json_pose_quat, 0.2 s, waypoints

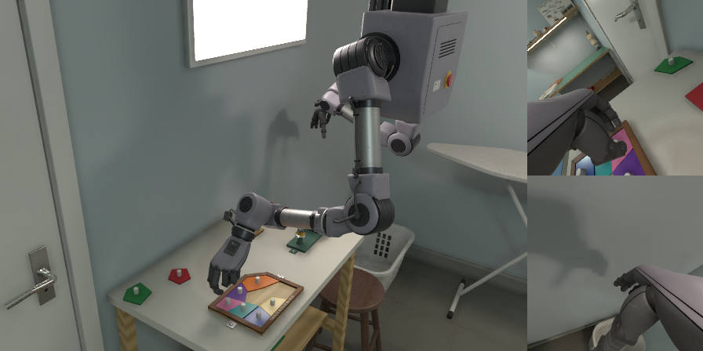R 479 -387 1079, 6 1 -100, 78 -62 4, 96, tips 15 -12 123, 26 105 124, 5 106 125, -16 106 122, -40 102 103. L 248 474 910, 2 2 -100, 3 -100 -2, 25, tips 15 -27 124, 22 -67 125, 5 -67 125, -11 -40 66, -27 -37 59. Base. Camera -421 1202 1671, 55 -73 -41, -80 -61 2
{"right": {"position": [0.479, -0.387, 1.079], "rotation": [0.010, 0.901, 0.433, 0.028], "gripper": 0.096, "thumb": [0.015, -0.012, 0.123], "index": [0.026, 0.105, 0.124], "middle": [0.005, 0.106, 0.125], "ring": [-0.016, 0.106, 0.122], "little": [-0.040, 0.102, 0.103]}, "left": {"position": [0.248, 0.474, 0.910], "rotation": [0.009, -1.000, -0.015, -0.010], "gripper": 0.025, "thumb": [0.015, -0.027, 0.124], "index": [0.022, -0.067, 0.125], "middle": [0.005, -0.067, 0.125], "ring": [-0.011, -0.040, 0.066], "little": [-0.027, -0.037, 0.059]}, "base": [0.000, 0.000, 0.000]}

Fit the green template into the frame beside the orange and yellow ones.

{"right": {"position": [0.480, -0.387, 1.079]}, "left": {"position": [0.293, 0.501, 0.911], "rotation": [0.006, -0.999, 0.033, -0.007], "middle": [0.005, -0.066, 0.125]}}
